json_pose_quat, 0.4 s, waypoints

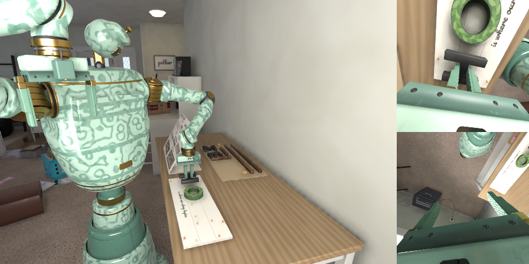R 331 -245 459, 0 -1 -100, 0 100 -1, 110. L 258 267 52, -1 0 -100, -63 -78 0, 17. Base. Camera 824 -423 548, -57 77 -29, 81 59 -1
{"right": {"position": [0.331, -0.245, 0.459], "rotation": [0.002, 0.000, 1.000, -0.003], "gripper": 0.110}, "left": {"position": [0.258, 0.267, 0.052], "rotation": [0.001, -0.942, 0.335, 0.004], "gripper": 0.017}, "base": [0.000, 0.000, 0.000]}

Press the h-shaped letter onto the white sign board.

{"right": {"position": [0.330, -0.245, 0.458], "rotation": [0.000, 0.000, 1.000, 0.000]}, "left": {"position": [0.258, 0.267, 0.043], "gripper": 0.000}}
